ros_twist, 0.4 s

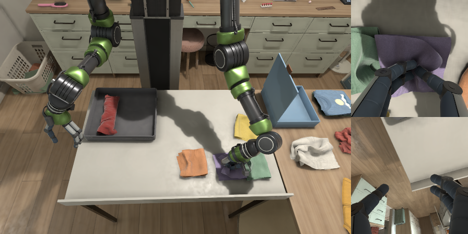R 465 -351 162, 42 0 -91, 20 98 9, 77, tips 0 -48 145, 12 46 146, -12 46 146. L 527 325 21, 0 0 -100, -1 -100 0, 0, tips 0 18 144, 12 4 144, -12 3 144. Base. Camera 828 35 868, -55 5 -83, 4 100 3

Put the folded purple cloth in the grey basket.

right_twist: {linear: {x: 0.000, y: 0.000, z: 0.000}, angular: {x: 0.00, y: 0.00, z: 0.00}}
right_gripper: {position: 0.078}
right_thumb: {thumb_x: 0.000, thumb_y: 0.000, thumb_z: 0.000}
right_index: {index_x: 0.000, index_y: 0.000, index_z: 0.000}
right_middle: {middle_x: 0.000, middle_y: 0.000, middle_z: 0.000}
left_twist: {linear: {x: 0.000, y: -0.002, z: -0.002}, angular: {x: 0.00, y: 0.00, z: 0.00}}
left_gripper: {position: 0.000}
left_thumb: {thumb_x: 0.000, thumb_y: 0.005, thumb_z: 0.002}
left_index: {index_x: 0.000, index_y: -0.010, index_z: 0.004}
left_middle: {middle_x: 0.000, middle_y: -0.006, middle_z: 0.003}
cmd_vel: {linear: {x: 0.000, y: 0.000}, angular: {z: 0.000}}
